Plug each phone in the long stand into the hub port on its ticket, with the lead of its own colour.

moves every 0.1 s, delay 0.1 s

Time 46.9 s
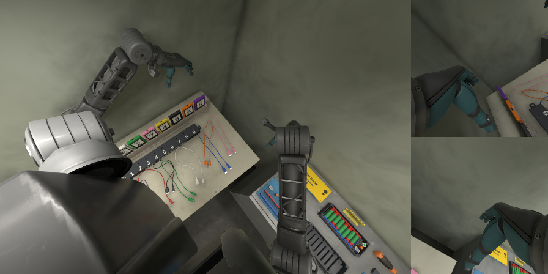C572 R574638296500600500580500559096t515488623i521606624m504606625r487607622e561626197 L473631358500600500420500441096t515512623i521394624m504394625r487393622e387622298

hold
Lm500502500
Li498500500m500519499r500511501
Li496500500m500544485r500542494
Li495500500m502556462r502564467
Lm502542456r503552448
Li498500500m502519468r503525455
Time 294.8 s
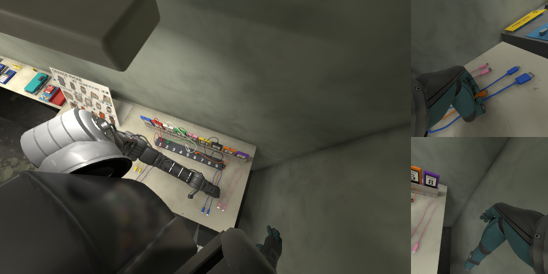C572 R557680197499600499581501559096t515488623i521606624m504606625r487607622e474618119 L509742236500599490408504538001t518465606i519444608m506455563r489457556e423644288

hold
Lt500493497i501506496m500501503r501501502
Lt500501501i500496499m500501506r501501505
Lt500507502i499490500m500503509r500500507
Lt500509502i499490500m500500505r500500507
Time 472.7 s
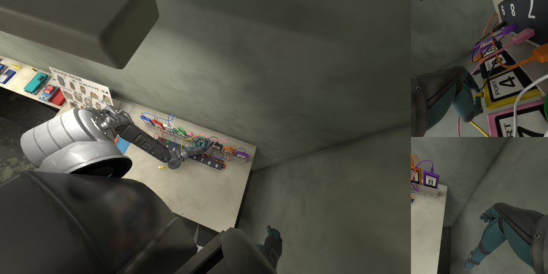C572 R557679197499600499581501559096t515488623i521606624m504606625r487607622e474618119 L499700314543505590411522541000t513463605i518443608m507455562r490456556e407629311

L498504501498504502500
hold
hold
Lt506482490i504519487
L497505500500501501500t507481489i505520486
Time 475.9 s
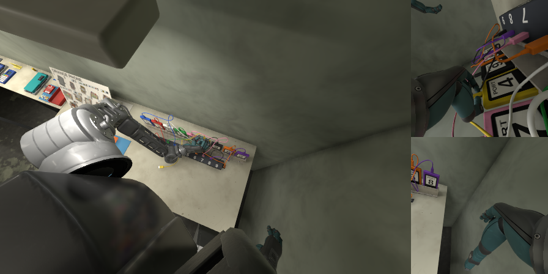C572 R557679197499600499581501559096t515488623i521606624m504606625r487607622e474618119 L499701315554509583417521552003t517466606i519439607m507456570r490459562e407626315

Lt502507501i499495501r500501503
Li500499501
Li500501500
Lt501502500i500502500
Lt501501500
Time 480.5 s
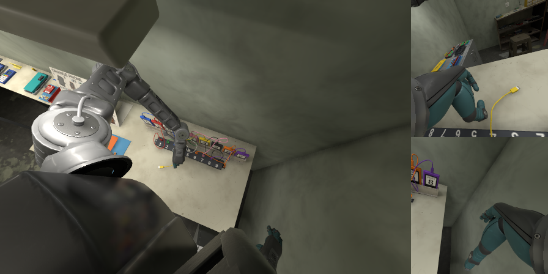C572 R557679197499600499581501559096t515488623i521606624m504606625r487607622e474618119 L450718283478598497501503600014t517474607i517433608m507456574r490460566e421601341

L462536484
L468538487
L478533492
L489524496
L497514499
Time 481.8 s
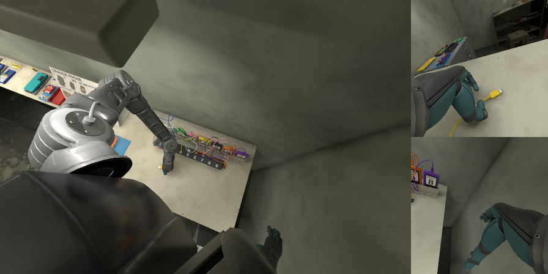C572 R557679197499600499581501559096t515488623i521606624m504606625r487607622e474618119 L436736277479598497501504600014t517474607i517433608m507456574r490460566e421612334

L481511499500498500500
L482518499500497500500t500495500i500505500
L487518499
L494513500i500505500e503508494
L500506500t500498500i501505500
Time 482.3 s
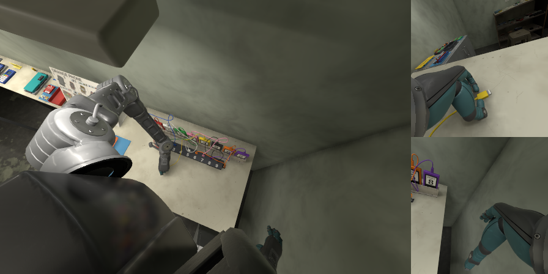C572 R557679197499600499581502559096t515488623i521606624m504606625r487607622e474618119 L428743277479598496498504600008t517470607i518437608m507456574r490460566e418616331

Li501505500
Lt500499501i501505500
Lt500501500i500501499
Lt500499499i500502498m500500498r500500498
Lt500496498i501504497m500500497r500500497
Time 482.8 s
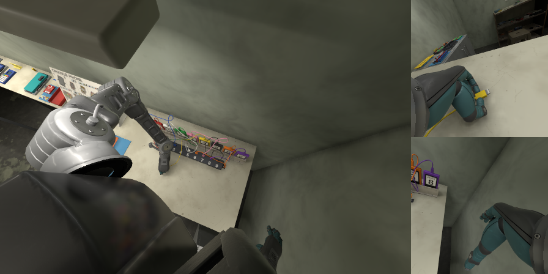C572 R557679197499600499581501559096t515488623i521606624m504606625r487607622e474618119 L428743277479598496498504600005t518469605i518440608m507456574r490460565e419616331

Lt500497499m500500497
Lt500496499i501505498m500500497r500500497
Lm500500497r500500497
Li500506498m500500497
Lt500495498i501508497m500500497r500499497
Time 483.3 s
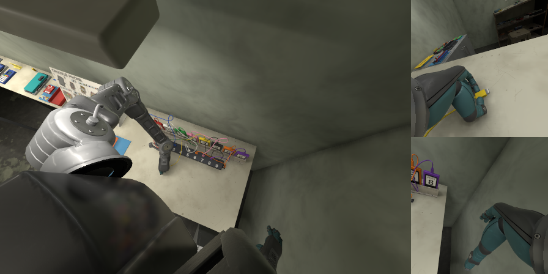C572 R557679197499600499581501559096t515488623i521606624m504606625r487607622e474618119 L428743277479598496498504600004t519467605i518440608m507456569r490460561e419616331

L500496499t500490496i502512494m500500497
L500491499501500499500t501487493i503515491m500500497r500499498
L500489500503503496500t501488494i503513492m500500497r500499498
L500490501506506493500t500492496i502511495m500500497r500499498
L499491500508508489500t500494497i499509496m500499498r500499498
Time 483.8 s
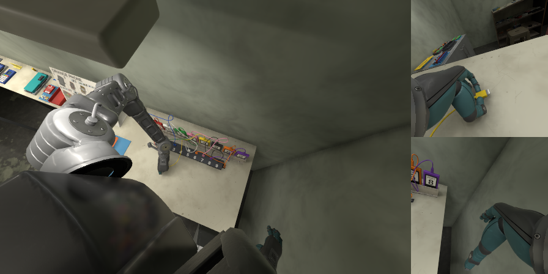C572 R557679197499600499581501559096t515488623i521606624m504606625r487607622e474618119 L428740277484599501502499600003t518467606i522441608m507456564r490458557e418612333

L499491499508508487500m500499498
L499491499508509486500r500499499
L501492500508509485500
L500492500508509484500
L500492501507508484500
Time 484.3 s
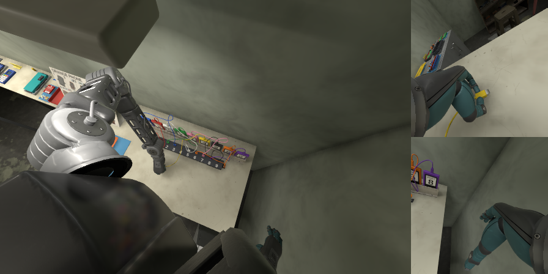C572 R557679197499600499581501559096t515488623i521606624m504606625r487607622e474618119 L429735277511598515514483598004t518467606i518441609m507455562r490457556e410607334

L501492502507508483500
L502492503507508482500
L501492503506508482500
L502492504505507482500t500492496i502510494
L504493505504506483500t500494497i502509495
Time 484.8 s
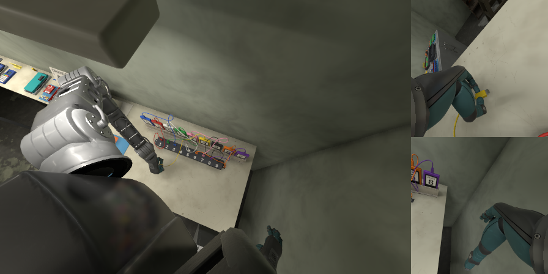C572 R557679197499600499581501559096t515488623i521606624m504606625r487607622e474618119 L432731278542588522518468593004t518467606i518441609m507455562r490457556e394602328

L503494504503505484500t500493497i502510495
L504495505502504484500t500494497i502509495
L504495506501503484500
L505495507501503483500
L507494508500501481500
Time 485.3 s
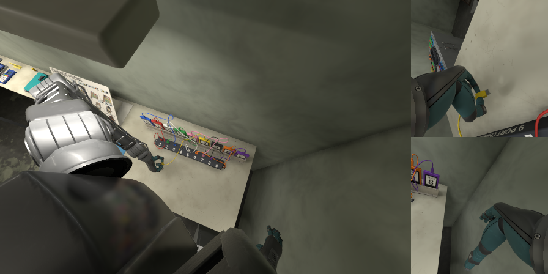C572 R557679197499600499581501559096t515488623i521606624m504606625r487607622e474618119 L435727281567572520514461591004t518467606i519441609m507455562r490457556e381599317

L508495509499499480500
L509495510497497481500
L510496510496496482500
L511496510496493482500
L512497509495491483500t500493496
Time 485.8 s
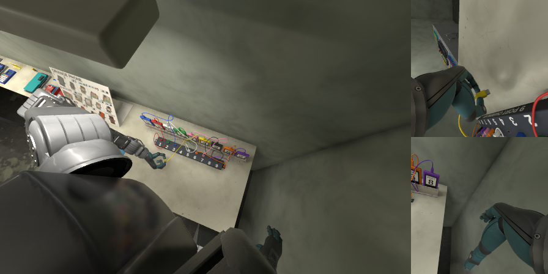C572 R557679197499600499581501559096t515488623i521606624m504606625r487607622e474618119 L440724286585547522496464593004t518467606i519441609m507455562r490457556e375604304

L512498509494489485500
L513498510495488486500
L512498509495486487500
L511499508494485489500
L511500508494484490500
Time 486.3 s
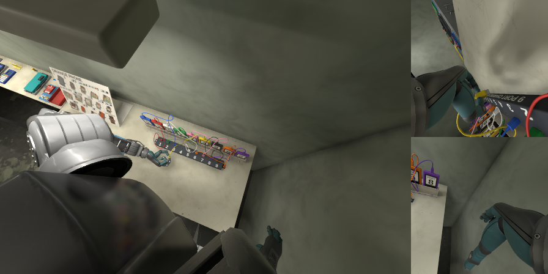C572 R557679197499600499581501559096t515488623i521606624m504606625r487607622e474618119 L447722291588530538468478592004t518467606i519441609m507455562r490457556e376613294

L512500508495483491500t501494497
L511500506496483493500
L510500506496482494500
L509501506496482494500
L510501506497482495500
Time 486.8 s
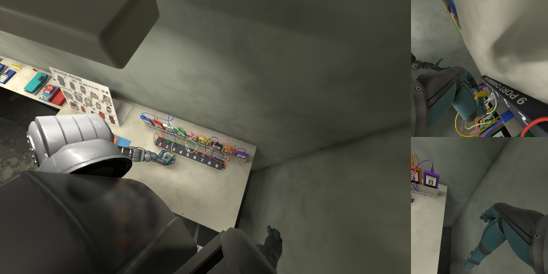C572 R557679197499600499581501559096t515488623i521606624m504606625r487607622e474618119 L452722296576523561439492579004t519467606i519441609m507455562r490457556e378620281

L511501506498481496500
L510501506498481497500
L509501505498481497500
L509500506498481498500
L509501506498480498500
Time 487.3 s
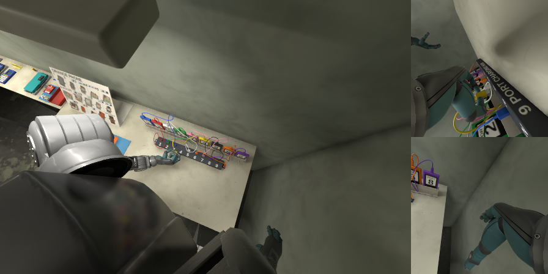C572 R557679197499600499581501559096t515488623i521606624m504606625r487607622e474618119 L457722300553522582416498554004t519467606i519441609m507455562r490457556e381624267

L509502507499482499500
L512503511500484500500e513509481
L513503515500488500500e513509490
L513504516
L509504513
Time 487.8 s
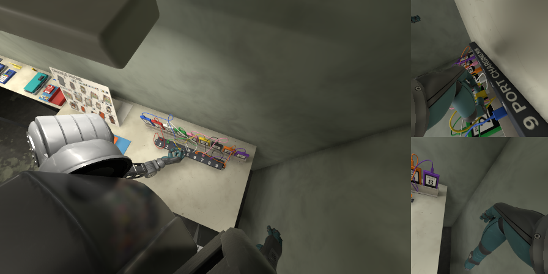C572 R557679197499600499581501559096t515488623i521606624m504606625r487607622e474618119 L462724306532522592405500533004t519467606i519441609m507455562r490457556e387629259

L505503509
hold
hold
L500500500
hold
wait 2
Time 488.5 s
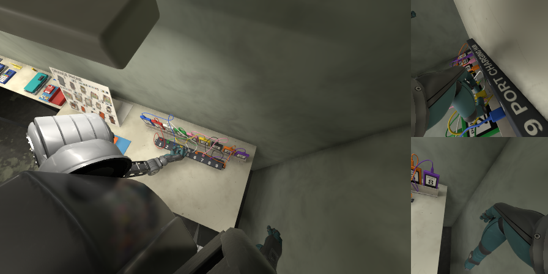C572 R557679197499600499581501559096t515488623i521606624m504606625r487607622e474618119 L463725309532523592406500533004t519467606i519441609m507455562r490457556e389630260

hold
L501501499501500501500
L502503499502500501500
L502504499
L501505500
L499505499
L499505499
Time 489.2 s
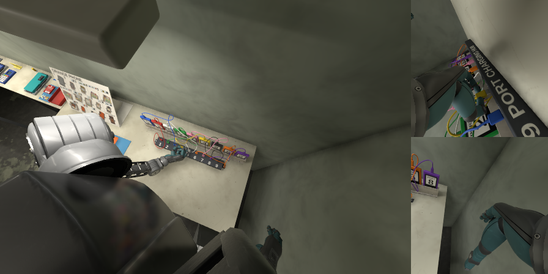C572 R557679197499600499581501559096t515488623i521606624m504606625r487607622e474618119 L464726308532521592406498533004t519467606i519441609m507455562r490457556e391631260

L498504499500501501500
Lt501492496i502510495
L499502500t501490495i502512494
Lt501489494i502513493
Lt501487493i502514491
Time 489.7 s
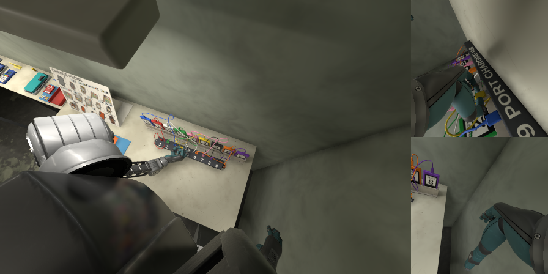C572 R557679197499600499581501559096t515488623i521606624m504606625r487607622e474618119 L464727308533521592406498534004t518467606i519441609m507455562r490457556e391632260

Lt502486492i503516490
Lt502482490i503519488
L499504501499499499500t503477485i505523483m500500501
L498506501498499498500
L497507501497498498500t503475484i505525481
